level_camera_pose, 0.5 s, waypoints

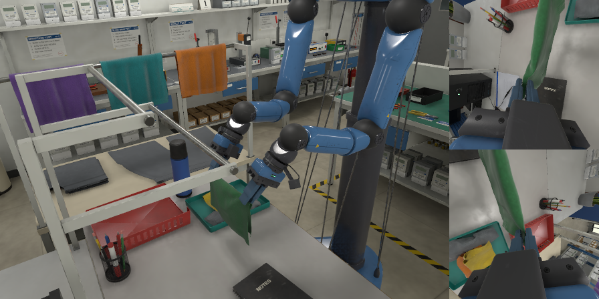R -64 551 938, -49 82 -29, -70 -57 -42, 9. L 36 549 771, -59 80 -11, 70 57 43, 11. Base. Camera 834, -2 45 89, 100 5 0
R484638485451582471430443458009 L509637443441580489570557543011 B500500500

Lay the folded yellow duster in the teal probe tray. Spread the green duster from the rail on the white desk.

R484651485451582471430443458005 L509650443441580489570558543006
